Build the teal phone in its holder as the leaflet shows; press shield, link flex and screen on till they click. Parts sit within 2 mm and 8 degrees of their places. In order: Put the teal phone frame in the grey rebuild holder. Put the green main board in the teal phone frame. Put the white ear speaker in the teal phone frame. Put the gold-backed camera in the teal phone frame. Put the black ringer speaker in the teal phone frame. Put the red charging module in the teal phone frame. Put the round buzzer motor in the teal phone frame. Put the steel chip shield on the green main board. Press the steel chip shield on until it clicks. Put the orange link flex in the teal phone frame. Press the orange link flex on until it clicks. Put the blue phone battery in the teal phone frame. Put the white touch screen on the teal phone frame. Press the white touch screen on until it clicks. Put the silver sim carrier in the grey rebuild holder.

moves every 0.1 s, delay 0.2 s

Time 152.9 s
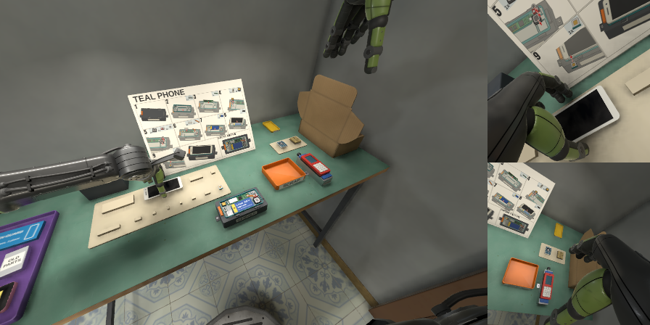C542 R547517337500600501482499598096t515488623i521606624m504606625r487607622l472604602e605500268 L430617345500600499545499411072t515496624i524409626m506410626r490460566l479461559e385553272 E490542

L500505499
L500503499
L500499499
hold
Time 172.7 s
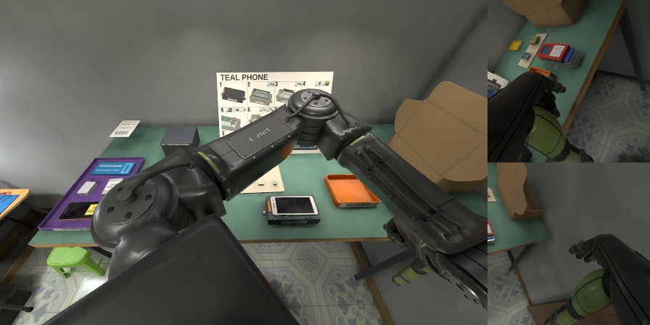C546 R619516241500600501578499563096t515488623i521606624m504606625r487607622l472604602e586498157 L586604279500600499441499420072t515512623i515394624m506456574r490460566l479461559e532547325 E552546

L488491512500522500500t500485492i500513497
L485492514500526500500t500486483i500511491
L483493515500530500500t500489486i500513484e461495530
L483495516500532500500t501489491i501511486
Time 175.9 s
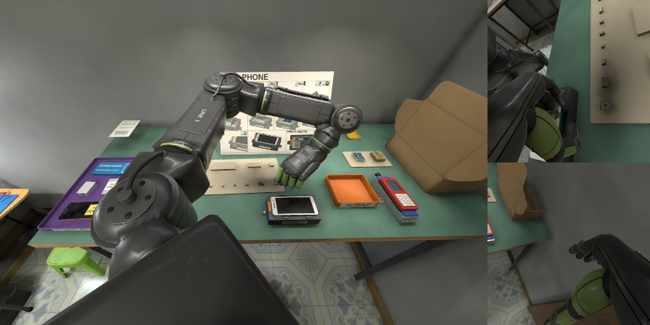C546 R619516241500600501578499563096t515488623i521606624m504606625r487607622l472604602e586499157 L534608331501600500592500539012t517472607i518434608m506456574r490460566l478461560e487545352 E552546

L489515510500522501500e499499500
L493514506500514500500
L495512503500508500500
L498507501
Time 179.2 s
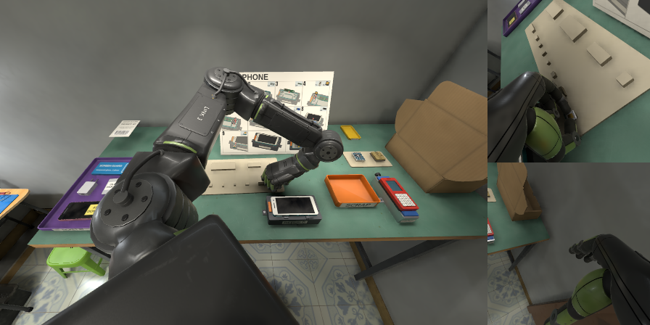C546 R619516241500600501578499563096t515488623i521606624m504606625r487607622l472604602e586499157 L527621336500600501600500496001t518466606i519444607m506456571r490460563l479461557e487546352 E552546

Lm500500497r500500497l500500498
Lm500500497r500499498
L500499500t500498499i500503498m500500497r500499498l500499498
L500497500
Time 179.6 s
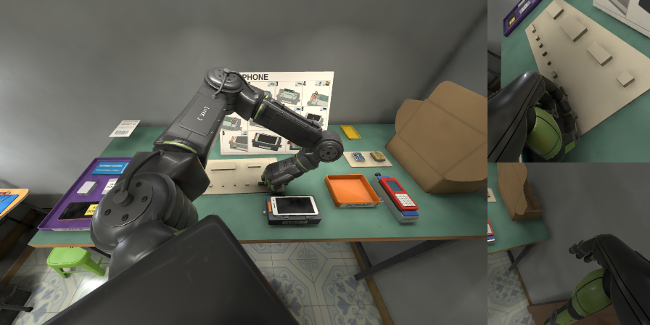C546 R619516241500600501578499563096t515488623i521606624m504606625r487607622l472604602e586499157 L527621336500600501600500496000t518465605i519445608m506456567r490460560l479460554e487546352 E552546

L499497502t500498500i500504498r499499499l500499499
L500497506i500502500
L500498510m500500502r500499501l500500501
L500499512500500501500i500501500
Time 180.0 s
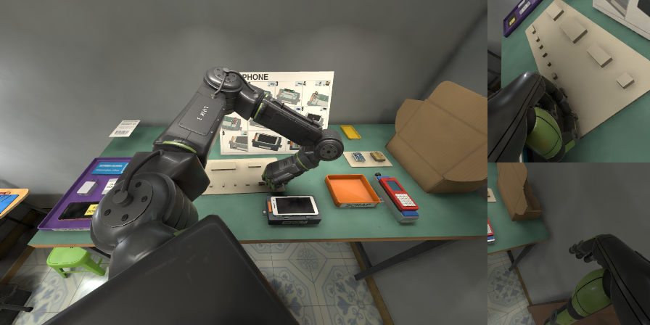C546 R620516241500600501578499563096t515488623i521606624m504606625r487607622l472604602e586499157 L527620338500600500600500496000t518463605i519447606m506456565r490459558l478459553e487546352 E552546

L500501511500500502500
L500504507t499499500m500500501r500500501l501500501
L499505504m500500501
L499504502t500499500
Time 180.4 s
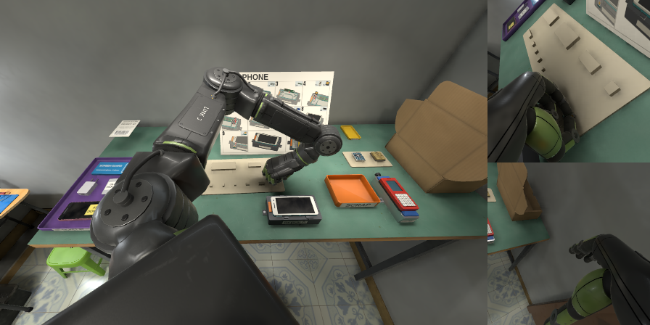C546 R619516241500600501578499563096t515488623i521606624m504606625r487607622l472604602e586499157 L527621342498600500600502496000t518463605i519448607m506456567r490458560l478459554e487547352 E552546

L499502500i500501500
hold
Lt500499500
Li500501500
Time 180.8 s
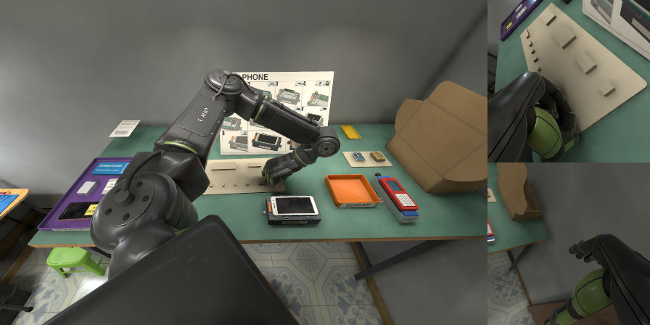C546 R619516241500600501578499563096t515488623i521606624m504606625r487607622l472604602e586499157 L527623343498600500600502496000t518462605i519448607m506456568r490458560l479459554e487548352 E552546

hold
hold
L497500500t500501500i500500499
L495499500t500503500i500498500
L494499500t500505500i499495500
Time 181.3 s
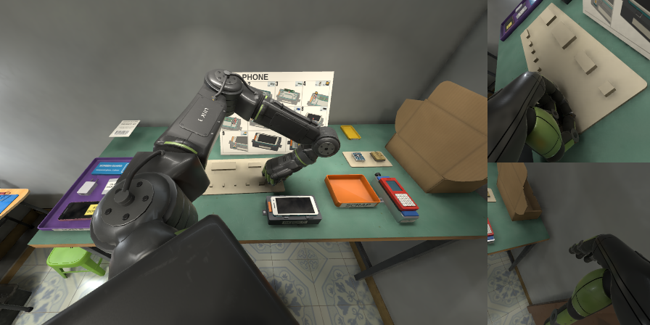C546 R619516241500600501578499563096t515488623i521606624m504606625r487607622l472604602e586499157 L527623343498600500600502496000t518462605i519448607m506456568r490458560l479459554e486548352 E552546

L495498500t500509501i498487501m500500502r500501501l500501501
L495498500i498488501r500500502l500501502
L496498499m500500502r500500502l500500503
L497498499m500500504r500500502
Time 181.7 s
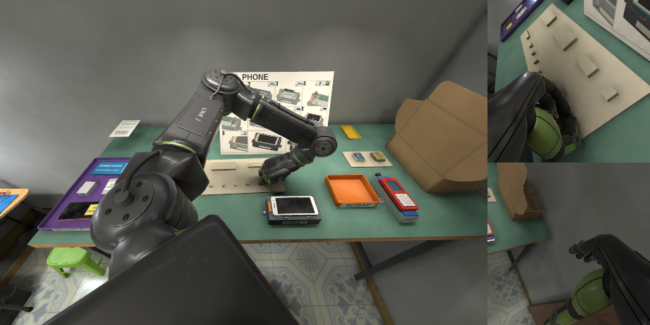C546 R619516241500600501578499563096t515488623i521606624m504606625r487607622l472604602e586499157 L525622343498600500600502496009t517471606i518437607m506456569r490459561l479460555e484548352 E552546

Li500499500m500500504r500500502l500500502
L500499500
L501499500m500500502r500500502
L502499499l500500501
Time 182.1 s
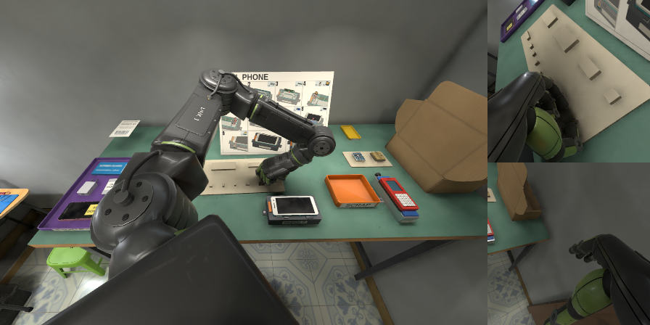C546 R619516241500600501578499563096t515488623i521606624m504606625r487607622l472604602e586499157 L524622343498600500600502496012t518472606i517434608m506457573r490459564l478460558e484547353 E552546

L502499499
Lr500501501l500501501
hold
hold
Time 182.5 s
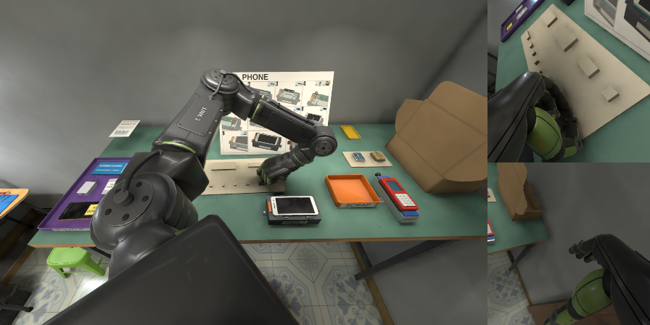C546 R619516241500600501578499563096t515488623i521606624m504606625r487607622l472604602e586499157 L525622343498600500600502496012t518472606i517434608m506457574r490459566l478461559e485547352 E552546

L498498500
L497497501
L497496501
L496497500e498496500
L496498500
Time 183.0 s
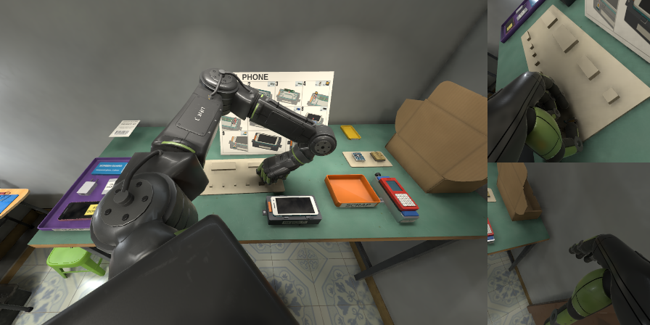C546 R619516241500600501578499563096t515488623i521606624m504606625r487607622l472604602e586499157 L524621343498600500600502496012t518472606i517434608m506457574r490460566l478461559e484547352 E552546

L496499500
L496500499
L497499499
L499499500
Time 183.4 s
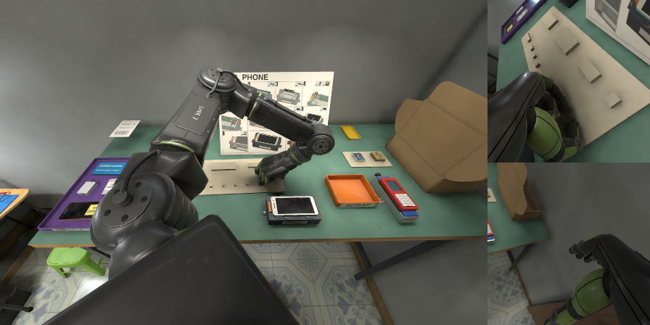C546 R619516241500600501578499563096t515488623i521606624m504606625r487607622l472604602e586499157 L523621343498600500600502496012t518472606i517434608m506457574r490460566l478461559e483546353 E552546

L502499500
L504499499
L505499499
hold
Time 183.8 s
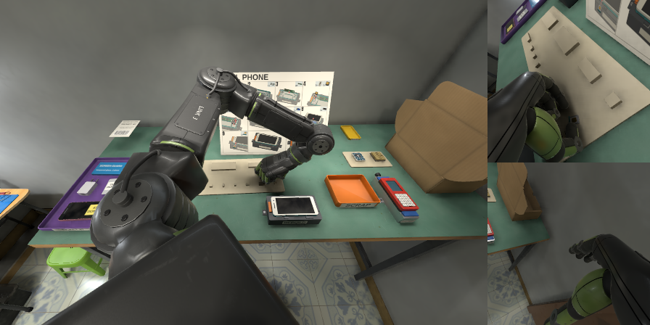C546 R619516241500600501578499563096t515488623i521606624m504606625r487607622l472604602e586499157 L524621343498600500600502496012t518472606i517434608m506457574r490460566l478461559e483546352 E552546

hold
hold
L499500499500504500500
L498502499500511500500
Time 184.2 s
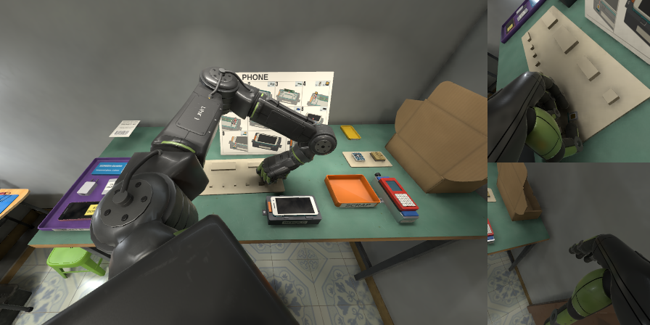C546 R619516241500600501578499563096t515488623i521606624m504606625r487607622l472604602e586499157 L525621343498600500600502496012t518472606i517434608m506457574r490460566l478461559e484547352 E552546

L498502499500512500500
L498502499
L499502499
L499504499
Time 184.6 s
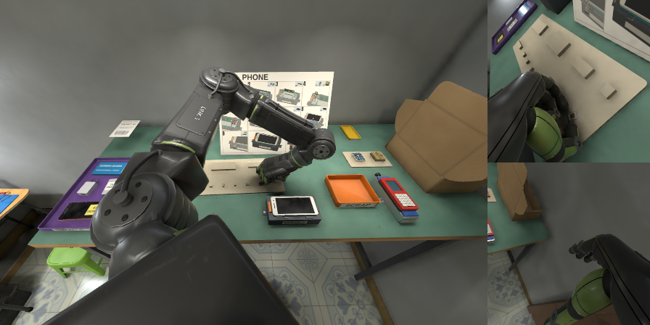C546 R619516241500600501578499563096t515488623i521606624m504606625r487607622l472604602e586499157 L524622343498600500599502483012t518472606i517434608m506457574r490460566l478461559e484547352 E552546

L499499500
hold
Lt500501500
hold
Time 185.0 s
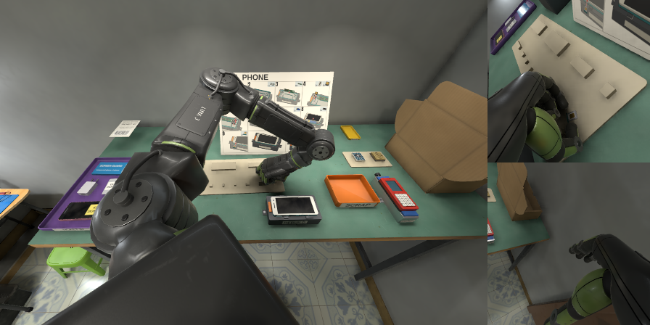C546 R620516241500600501578499563096t515488623i521606624m504606625r487607622l472604602e586499157 L524623343498600500599502483012t518472606i517434608m506457574r490460566l478461559e484547353 E552546

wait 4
L500500499
hold
hold
L499501500
hold
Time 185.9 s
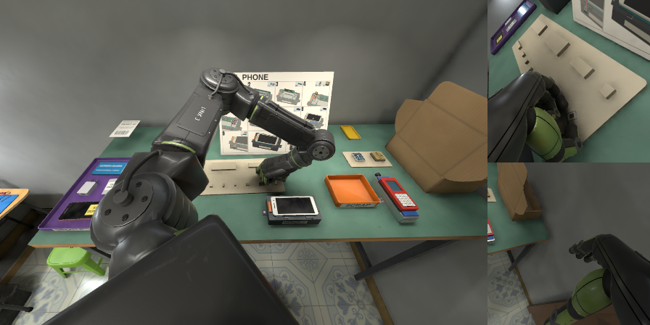C546 R620516241500600501578499563096t515488623i521606624m504606625r487607622l472604602e586499157 L524623343498600501599502483013t518473606i517434607m506457574r490460566l478461559e484547353 E552546

Lt500499501
L499500499i500499501
hold
Lt499500501
hold
L499501500i499500500
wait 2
Lt500501500
Lt500496500i500505500
hold
L499500500i501505500
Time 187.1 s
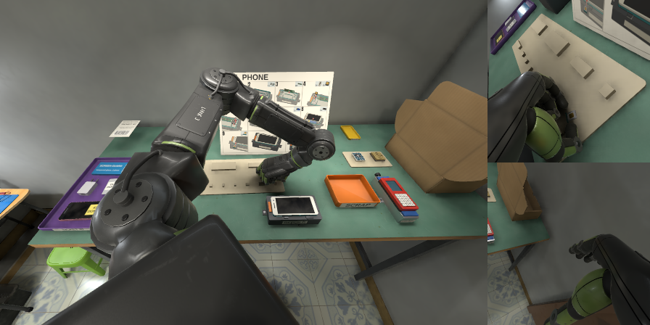C546 R620516241500600501578499563096t515488623i521606624m504606625r487607622l472604602e586499157 L524623343498600501599502484012t517472606i517434608m506457574r490460566l478461559e484547353 E552546

Lt501497500i501505500
Li501505500
Li500505500
Lt500497500i500505500
